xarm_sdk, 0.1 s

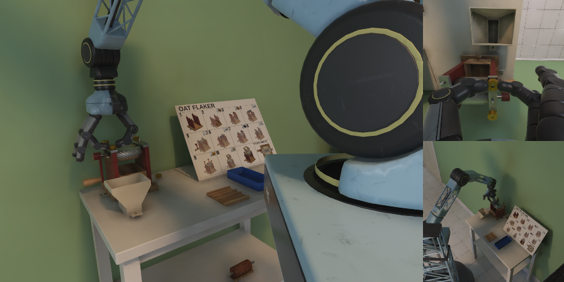R 597 -490 964, 0 0 -100, 80 60 0, 16, tips 0 -22 157, 30 95 176, 0 17 159, -30 98 175. Base. Camera 216 295 1155, 9 -97 -22, -100 -9 -4
arm.set_servo_cartesian([596.7, -490.0, 963.5, -179.9, 0.1, 127.2])
arm.set_gripper_position(90)
arm.move_thumb(0.0, -21.9, 157.0)
arm.move_index(30.3, 95.2, 175.8)
arm.move_middle(0.0, 17.4, 159.1)
arm.move_ring(-30.3, 98.0, 175.2)
base.move(0.0, 0.0, 0.0)

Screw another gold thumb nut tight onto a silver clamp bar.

arm.set_servo_cartesian([596.2, -488.8, 963.3, -179.9, 0.1, 118.2])
arm.set_gripper_position(6)
arm.move_thumb(0.0, -5.8, 148.7)
arm.move_index(30.3, 94.2, 176.3)
arm.move_middle(0.0, -7.9, 143.8)
arm.move_ring(-30.3, 96.0, 176.2)
base.move(-0.1, 0.0, 0.0)
